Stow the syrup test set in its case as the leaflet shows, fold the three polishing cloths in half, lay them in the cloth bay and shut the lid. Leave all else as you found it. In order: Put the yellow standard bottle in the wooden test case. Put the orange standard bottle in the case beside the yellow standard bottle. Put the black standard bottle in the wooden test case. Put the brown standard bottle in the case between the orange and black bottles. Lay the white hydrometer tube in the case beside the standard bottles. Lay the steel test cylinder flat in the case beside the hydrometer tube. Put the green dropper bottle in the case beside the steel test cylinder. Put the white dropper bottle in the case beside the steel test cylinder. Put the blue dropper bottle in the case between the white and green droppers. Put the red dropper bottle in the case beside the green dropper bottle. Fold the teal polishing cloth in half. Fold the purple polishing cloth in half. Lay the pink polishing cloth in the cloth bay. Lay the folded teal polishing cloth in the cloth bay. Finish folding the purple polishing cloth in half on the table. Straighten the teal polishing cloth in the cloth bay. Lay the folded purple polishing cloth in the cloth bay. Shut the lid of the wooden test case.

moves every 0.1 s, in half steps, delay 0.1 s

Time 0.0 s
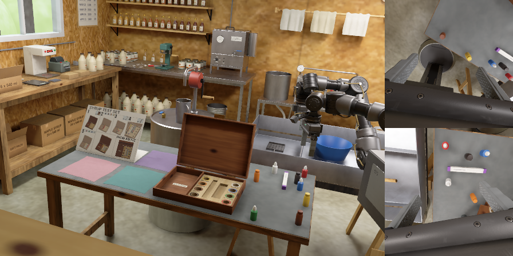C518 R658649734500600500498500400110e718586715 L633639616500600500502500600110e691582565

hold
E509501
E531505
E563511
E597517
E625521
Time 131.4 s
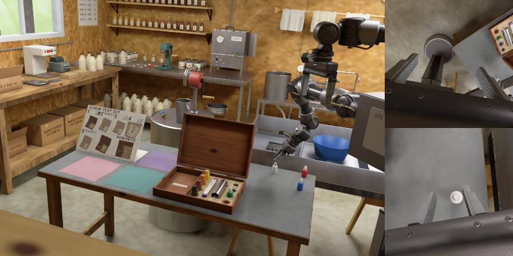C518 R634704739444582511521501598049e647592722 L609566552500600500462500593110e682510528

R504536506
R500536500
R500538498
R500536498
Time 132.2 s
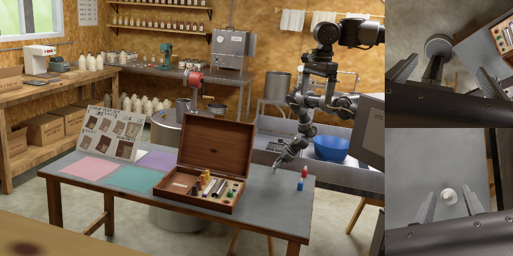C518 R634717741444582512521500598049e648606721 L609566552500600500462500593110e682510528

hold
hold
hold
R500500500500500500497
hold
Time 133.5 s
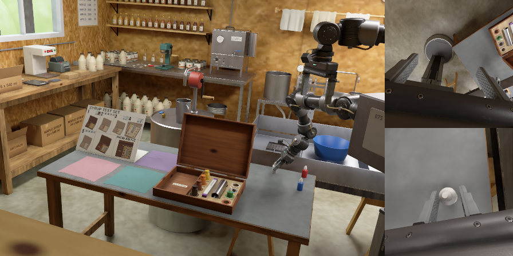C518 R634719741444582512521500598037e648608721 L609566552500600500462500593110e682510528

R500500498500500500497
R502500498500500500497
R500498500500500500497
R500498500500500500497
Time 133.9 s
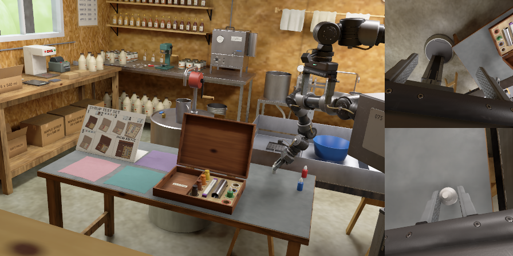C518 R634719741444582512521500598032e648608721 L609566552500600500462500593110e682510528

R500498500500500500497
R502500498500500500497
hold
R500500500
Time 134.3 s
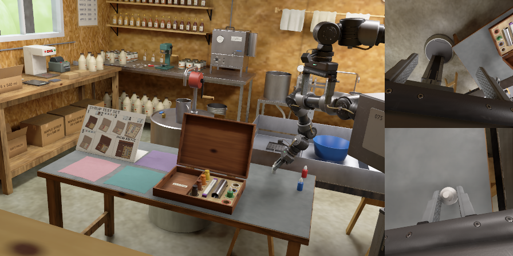C518 R635719741444582512521500598029e648608721 L609566552500600500462500593110e682510528

R500500500500500500497
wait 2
R500494500
R500488500
R500478500
R500470498
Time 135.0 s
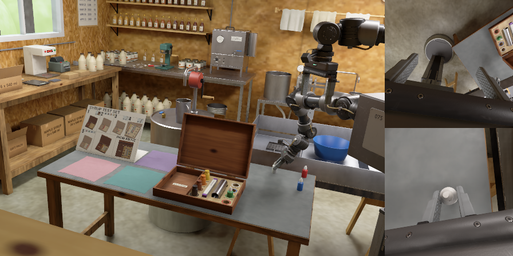C518 R634718741444582512521500598029e648607721 L609566552500600500462500593110e682510528

R498460494
R494456488
R488456474
R480462460
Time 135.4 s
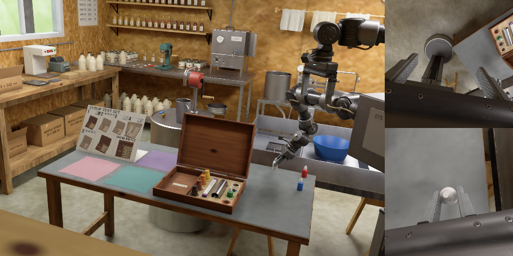C518 R634711740444582512521500598029e647600722 L609566552500600500462500593110e682510528

R472472442
R465478428
R463482418
R459484414
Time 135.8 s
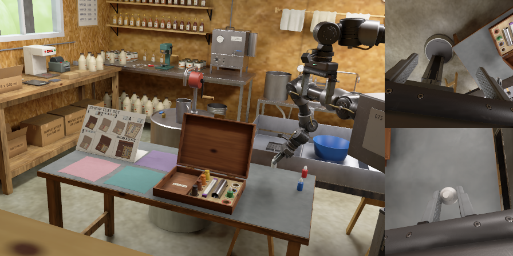C518 R630705731444582512521500598029e646590722 L609566552500600500462500593110e682510528

R459486412
R457486414500502500500
R459488416500506500500
R457488418500510500500
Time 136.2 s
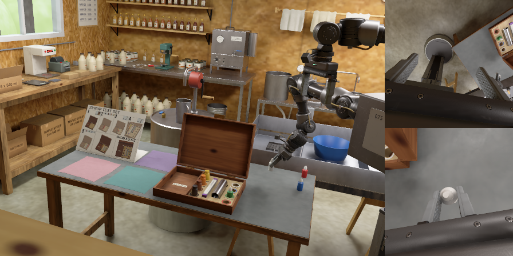C518 R621702712444582513522500598029e646586721 L609566552500600500462500593110e682510528

R453492418498514500500
R451496420498520500500
R453498428498524500500
R456500434500526500500
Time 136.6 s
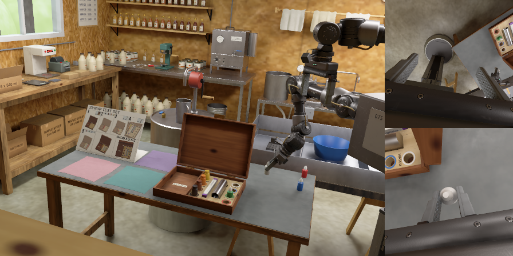C518 R612700696446582518531500595029e645589721 L609566552500600500462500593110e682510528

R462500446500522500500
R470500458500516500500
R480498470500512498500
R484500472500512498500
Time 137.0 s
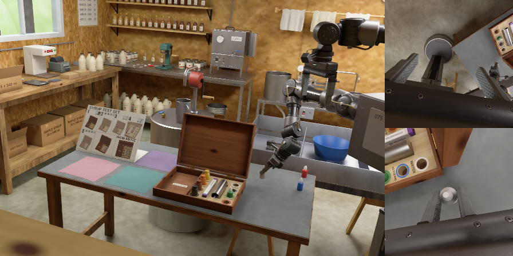C518 R604700685448582525545500589029e641595720 L609566552500600500462500593110e682510528

R484502474500512498500
R484502476500512500500e456558468
R484502482500512498500e452554462
R482502484500512498500e450550460
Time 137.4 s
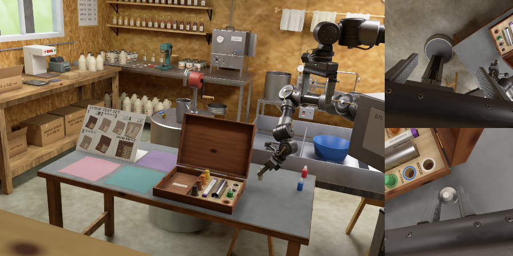C518 R600700679451582529552501586029e635604716 L609566552500600500462500593110e682510528

R486504488502510498500e452544458
R486504488502510500500e450536458
R486506484500510498500e442516452
R484506486500512498500e432492446
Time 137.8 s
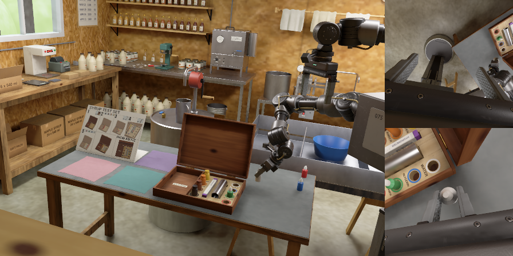C518 R596700676453582532557501582029e626612708 L609566552500600500462500593110e682510528

R470502490502516500500e424478439
R454502492502524500500e426476433
R442504496502528500500e438480440
R438508502500530498500e452476450
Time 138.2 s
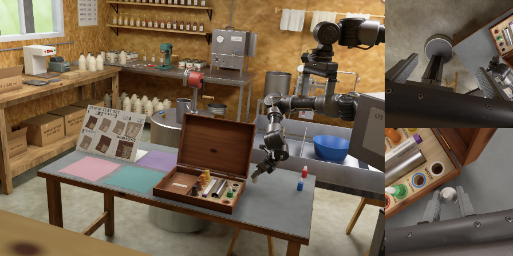C518 R591701673457582537566501575029e612610697 L609566552500600500462500593110e682510528

R444508508500528500500e464478462
R452506508500522500500e474484470
R466504506500516500500
R478504504500512500500
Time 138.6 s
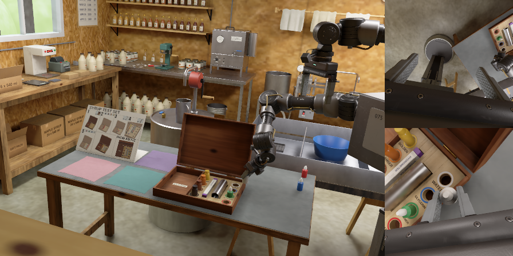C518 R579703674464582545579500562029e604606689 L609566552500600500462500593110e682510528

R490502502
R496500500
hold
hold
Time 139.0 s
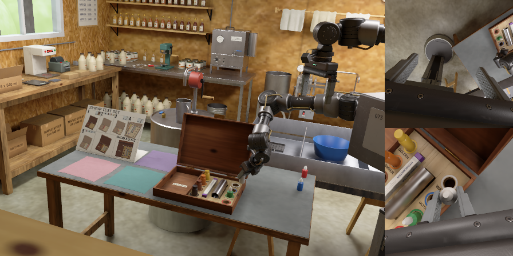C518 R576703675467582547582500557029e603606688 L609566552500600500462500593110e682510528

R498502504
R496506508
R490510514
R486512520
R484514526
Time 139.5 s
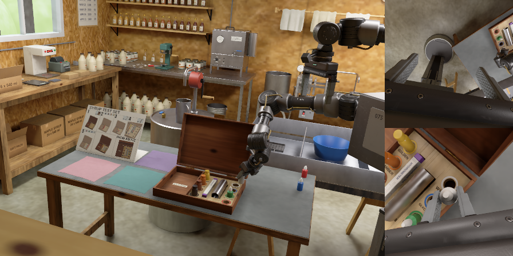C518 R575704676467582547582500557029e604606688 L609566552500600500462500593110e682510528

R484516526
R484516522500500500500
R486514518
R492512512
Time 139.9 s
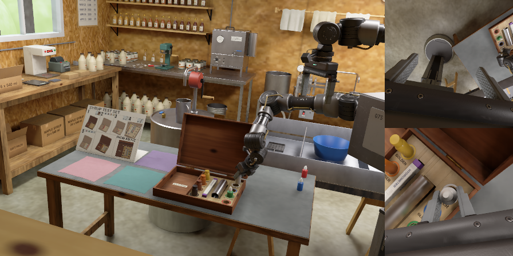C518 R572708681467582547582500557029e606607691 L609566552500600500462500593110e682510528

R496510504
R500510502
R500510500
R502514500
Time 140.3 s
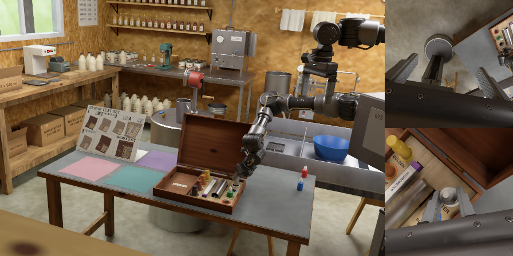C518 R570710683467582547582500557029e606608691 L609566552500600500462500593110e682510528

R500516498
R500518500
R500516498
R502516500
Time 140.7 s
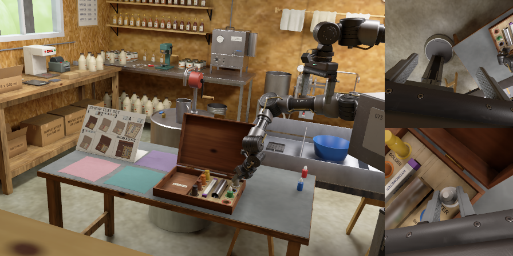C518 R570713683467582547582500557029e606609690 L609566552500600500462500593110e682510528

R500516498
R500512500
R500506500
R502502500
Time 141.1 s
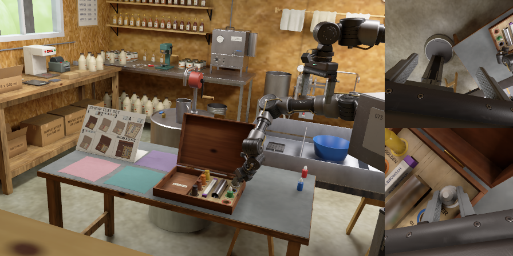C518 R570716683467582547582500557029e606611689 L609566552500600500462500593110e682510528

hold
hold
hold
R500500500500500500513
hold
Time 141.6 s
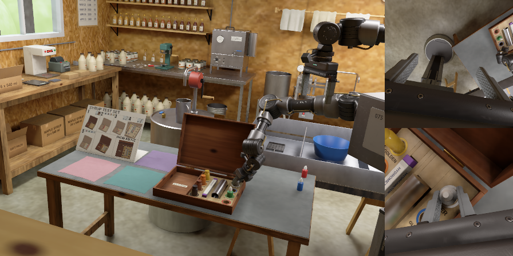C518 R571717683467582547582500557029e606611689 L609566552500600500462500593110e682510528

hold
hold
R500500500
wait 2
R500496500
R500488500
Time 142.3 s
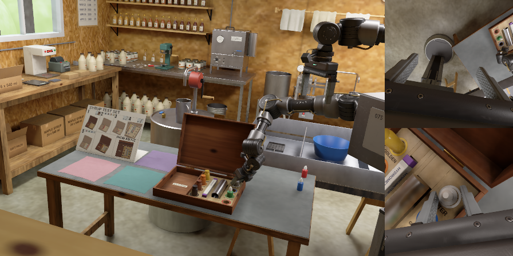C518 R570717683467582547582500557042e606611689 L609566552500600500462500593110e682510528

R502478498
R502470498
R502460498
R504454498500498500500
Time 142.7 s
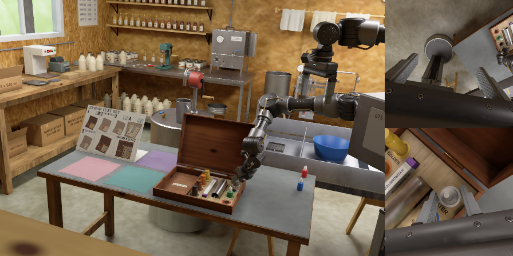C518 R571713683467582547582500557042e606609691 L609566552500600500462500593110e682510528

R510454496500494500500e508472516
R516460494500488500500
R522470488500482500500
R530478486502476500503
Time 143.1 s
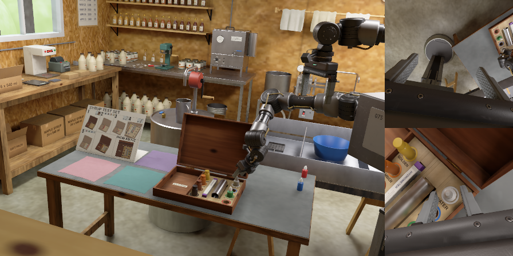C518 R572704682465582545580501561042e608604694 L609566552500600500462500593110e682510528

R536488484502470500500
R540492480500464500504
R542496480500462500500
R544494478500462500500
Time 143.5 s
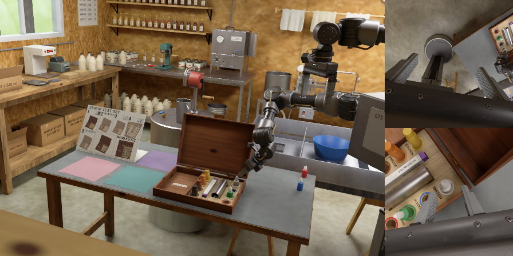C518 R579701679457582538566500575046e614603700 L609566552501600500462500593110e682510528

R544496478498464500500
R544494476498464500500
R544494476500464500503
R546494476500462500500
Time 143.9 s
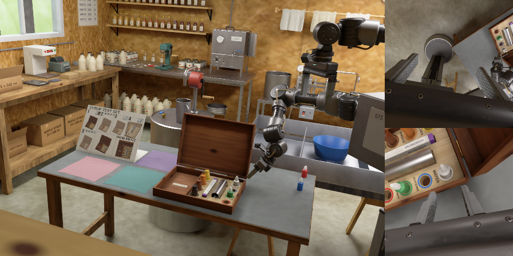C518 R588701674449582526545500589046e625601710 L609566552501600500462500593110e682510528

R546494480498462500500
R548494486498462500500
R548494494498462502500
R552498502498462502500
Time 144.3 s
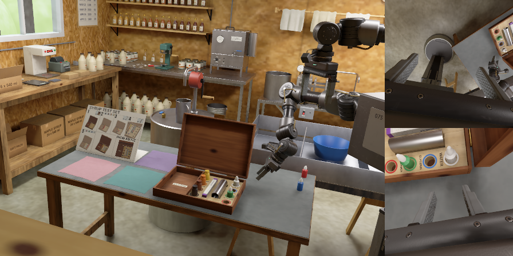C518 R596700671445582514524500597049e638599718 L609566552501600500462500593110e682510528

R556498512500462502500
R560500518500462502500e528480514
R564502522500462502500e520476510 Le500496500
R566502522500462502500e516476508
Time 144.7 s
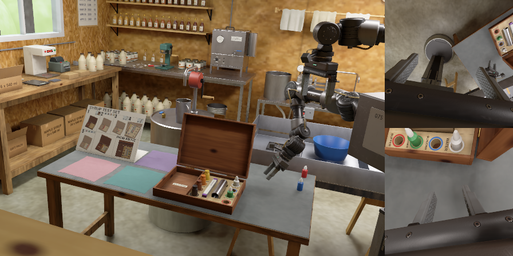C518 R608699672443582497496500600049e645596721 L609566552500600500462500593110e682510528

R568504522500462500500e512476506 Le500504500
R566502522500462500500
R568504522500462500500
R568502522500462500500
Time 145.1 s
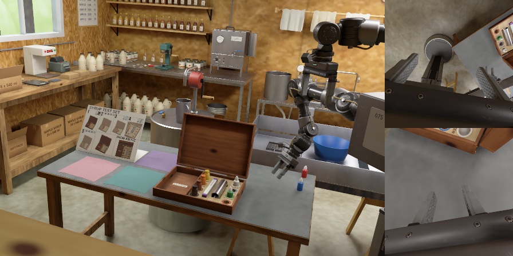C518 R622700677445582483470500595049e648591722 L609566552500600500462500593110e682510528

R570504522500464500500e498492500 Le500502500
R572504525500464500500e494496498
R572504523500464500500e490502496
R568502522500462500500
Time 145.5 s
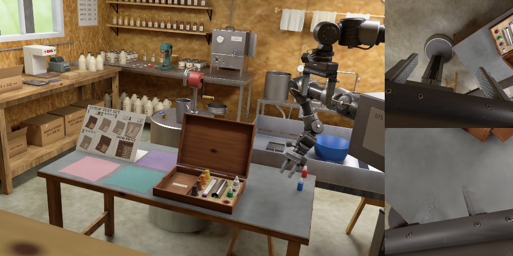C518 R635700682451582469447500585049e648589722 L609566552500600500462500593110e682510528

R568504522500462500500
R568504524500464500500
R564506522500468500500
R556508518500470500500
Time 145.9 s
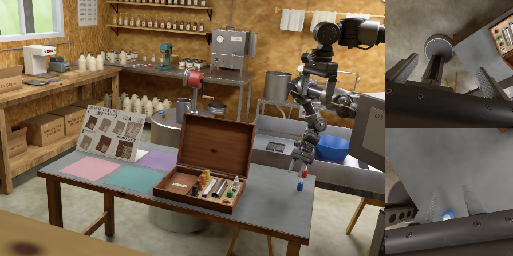C518 R649701686461582458427500568049e648590722 L609566552500600500462500593110e682510528

R544516514500476498500
R532522510500484498500
R520530506500490500500
R510534502
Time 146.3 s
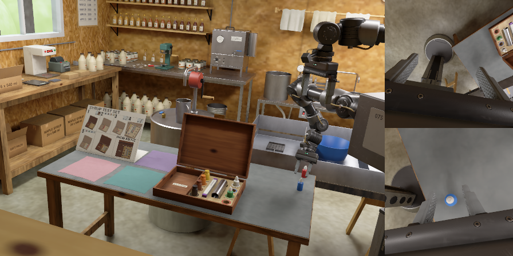C518 R658704690469582452417500555049e648594722 L609566552500600500462500593110e682510528

R504536502
R500536500
R500536500
R500536500
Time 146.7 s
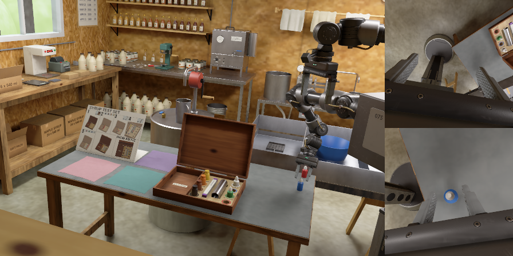C518 R659711690469582451415500553049e647603721 L609566552500600500462500593110e682510528

R500532500
R500526498
R500516498e506510500
R500510500
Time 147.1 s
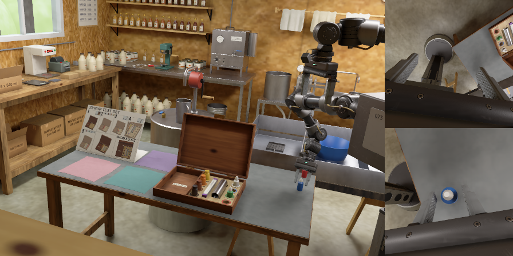C518 R659717690469582451415500553049e647609720 L609566552500600500462500593110e682510528

hold
hold
R500500498
hold
hold
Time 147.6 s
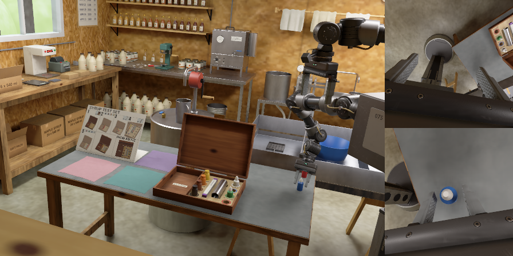C518 R659719690469582451415500553049e648610720 L609566552500600500462500593110e682510528

R500500500500500500497
hold
hold
R500500500500500500497
hold
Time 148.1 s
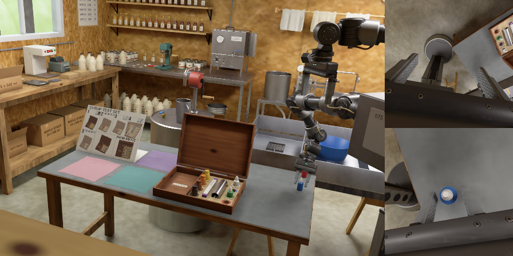C518 R659719690469582451415500553046e648610720 L609566552500600500462500593110e682510528

R502498500500500500497
hold
R500500500500500500497
hold
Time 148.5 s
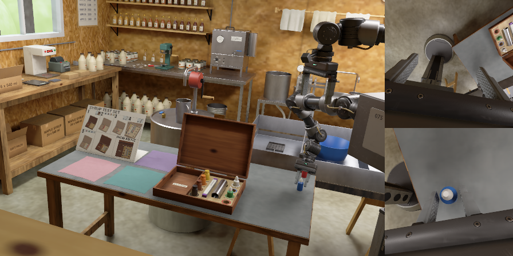C518 R660719690469582451415500553040e648610720 L609566552500600500462500593110e682510528

R500500498500500500497
hold
R500498500500500500497
R500500500
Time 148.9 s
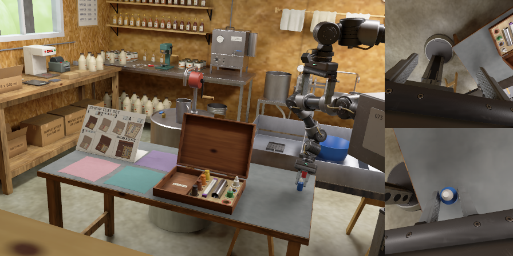C518 R659719690469582451415500553034e648610720 L609566552500600500462500593110e682510528

R500500500500500500497
hold
R500500500500500500497
hold
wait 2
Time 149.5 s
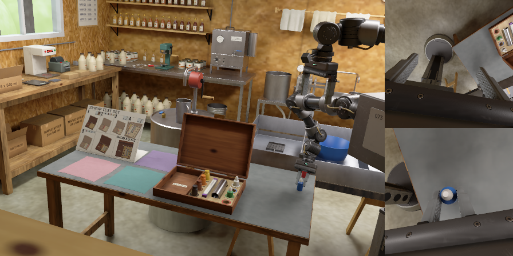C518 R659719690469582451415500553029e648610720 L609566552500600500462500593110e682510528

hold
R502496500
R502490500
R500480500
R500470498
R496462496
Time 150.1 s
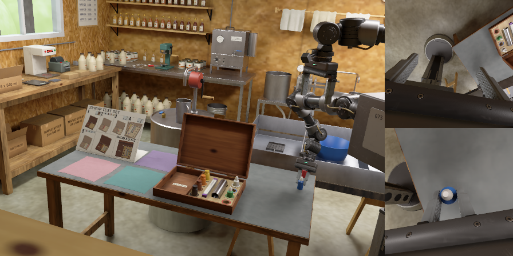C518 R659716690469582451415500553029e648608721 L609566552500600500462500593110e682510528

R490456494500504500500
R474458490500508500500
R462464484500514500500
R444472476500520500500
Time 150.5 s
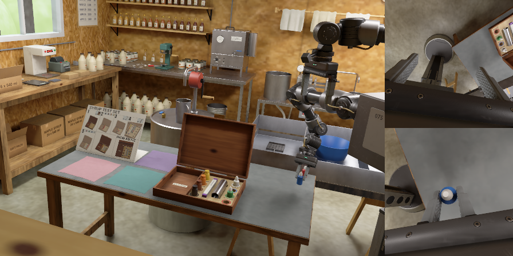C518 R657709689468582452417500555029e647600722 L609566552500600500462500593110e682510528

R430478470500524500500
R420484465500528500500
R414486463500530500500
R410486461498532500500
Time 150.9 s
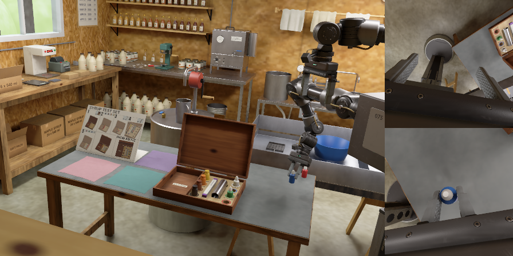C518 R642704683460582459428500570029e646592722 L609566552500600500462500593110e682510528

R412486463500532500500
R414488465500532500500
R414488465500532500500
R416490467500532500500
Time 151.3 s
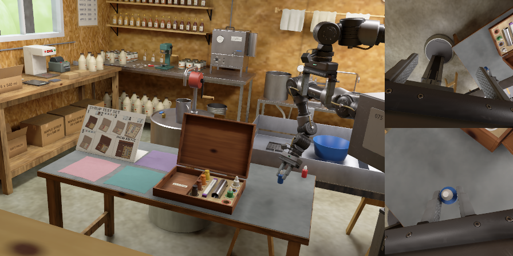C518 R625702676452582469446500584029e646589721 L609566552500600500462500593110e682510528

R420492471500532500500
R424496477500532500500
R428498481500534500500
R428502483500536500500
